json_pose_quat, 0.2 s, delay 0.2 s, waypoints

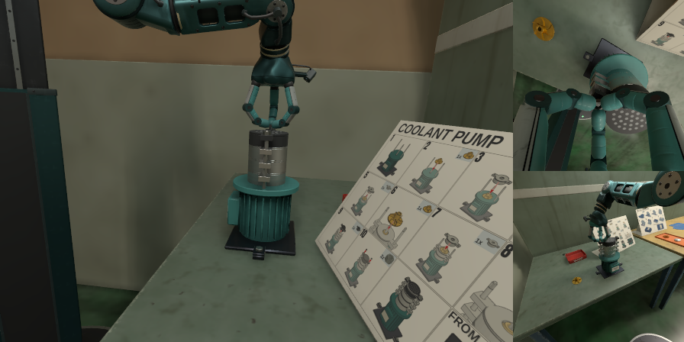R 380 418 231, 0 0 -100, 59 -81 1, 8, tips 0 -13 136, 11 6 136, -10 6 136. Base. Camera 811 -70 287, -67 70 -23, 71 70 5
{"arm": {"position": [0.380, 0.418, 0.231], "rotation": [0.003, 0.950, 0.311, 0.001], "gripper": 0.008, "thumb": [0.000, -0.013, 0.136], "index": [0.011, 0.006, 0.136], "middle": [-0.010, 0.006, 0.136]}, "base": [0.000, 0.000, 0.000]}

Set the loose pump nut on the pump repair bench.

{"arm": {"position": [0.379, 0.419, 0.232], "rotation": [-0.001, 0.849, 0.528, 0.000], "gripper": 0.000, "thumb": [0.000, -0.007, 0.132], "index": [0.003, 0.001, 0.131], "middle": [-0.003, 0.002, 0.131]}}
